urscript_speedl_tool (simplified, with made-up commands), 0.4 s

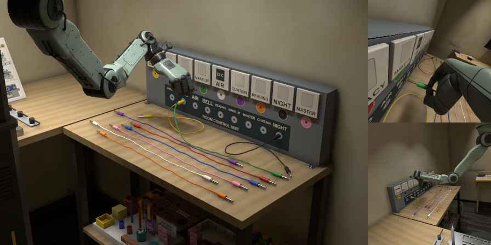R 2 677 1839, 28 96 6, 63 -13 -76, 0, tips 23 45 128, 25 63 131, 9 54 76, -13 51 68. Camera 1620, 0 39 92, 100 0 0

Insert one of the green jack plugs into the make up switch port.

speedl(in_tool([0.029, 0.002, 0.014, -0.01, 0.00, 0.07]), a=5)
rq_move(255)
set_thumb([0.000, 0.000, 0.000])
set_index([0.000, 0.000, 0.000])
set_middle([0.000, 0.000, 0.000])
set_ring([0.000, 0.000, 0.000])
